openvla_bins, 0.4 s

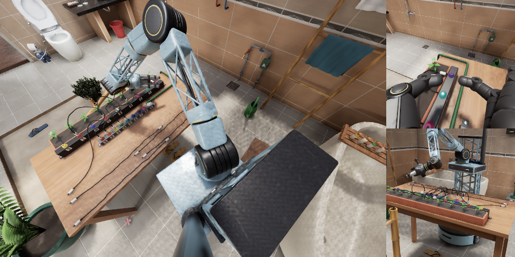R -356 -376 942, 34 -49 80, 92 33 -19, 32, tips 0 -28 158, 30 125 157, 0 26 160, -30 124 157. Base. Camera 830, 0 -49 -87

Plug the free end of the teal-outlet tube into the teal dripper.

132 106 133 83 112 214 54 128 128 128 128 128 128 128 128 128 128 128 128 128 128 128
